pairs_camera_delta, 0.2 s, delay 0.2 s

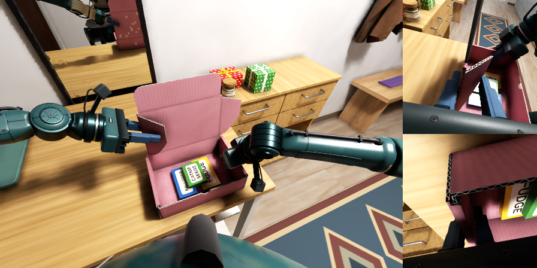R 93 87 581, -19 35 92, -91 27 -30, 15. L -125 -1 491, 81 10 58, 39 65 -66, 30. Base. Head 0 45. Camera 1313, 0 -71 -71

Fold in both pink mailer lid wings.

R: position x=-1 y=+0 z=+0 rotation rx=+0.0 ry=-0.1 rz=+0.0 grip=-1 | L: position x=+5 y=-1 z=+1 rotation rx=+0.4 ry=-0.4 rz=-0.3 grip=-16 | base forward=+0 left=+0 turn_left=+0.0 | head pan=-0.1 tilt=+0.0
